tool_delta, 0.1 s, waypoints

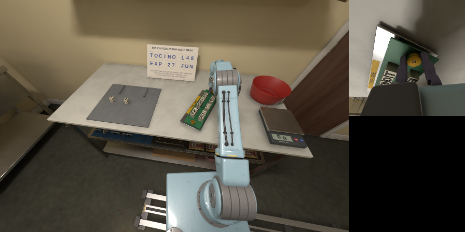R 272 606 728, 0 100 1, 99 0 14, 27. Base. Camera 1449, 0 78 63, 100 0 0

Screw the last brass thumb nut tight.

R502501502501499532494 B500501500
